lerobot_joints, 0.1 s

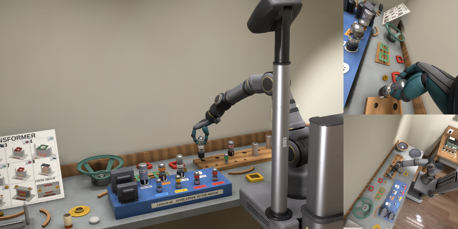R joints -10 21 7 99 35 34 -60, 509 207 153, 0 0 -100, 61 79 0, 22, tips 13 21 105, 18 55 105, 4 57 106. Torso joints 531. Base. Camera -1118 843 793, 92 -29 -28, -31 -95 -5
{"j1.pos": -10.5, "j2.pos": 20.9, "j3.pos": 6.7, "j4.pos": 98.9, "j5.pos": 34.7, "j6.pos": 34.2, "j7.pos": -60.4, "grip.pos": 27, "thumb_x.pos": 13.5, "thumb_y.pos": 21.0, "thumb_z.pos": 104.6, "index_x.pos": 18.3, "index_y.pos": 54.6, "index_z.pos": 105.3, "middle_x.pos": 3.5, "middle_y.pos": 56.9, "middle_z.pos": 105.7, "t1.pos": 531.3, "forward.pos": 0.0, "left.pos": 0.0, "turn_left.pos": 0.0}

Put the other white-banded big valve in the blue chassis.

{"j1.pos": -19.6, "j2.pos": 14.5, "j3.pos": 1.7, "j4.pos": 106.5, "j5.pos": 26.8, "j6.pos": 26.2, "j7.pos": -40.3, "grip.pos": 9, "thumb_x.pos": 13.5, "thumb_y.pos": 30.0, "thumb_z.pos": 102.6, "index_x.pos": 17.9, "index_y.pos": 49.7, "index_z.pos": 104.1, "middle_x.pos": 3.8, "middle_y.pos": 52.8, "middle_z.pos": 104.5, "t1.pos": 531.3, "forward.pos": -0.1, "left.pos": 0.0, "turn_left.pos": 0.0}
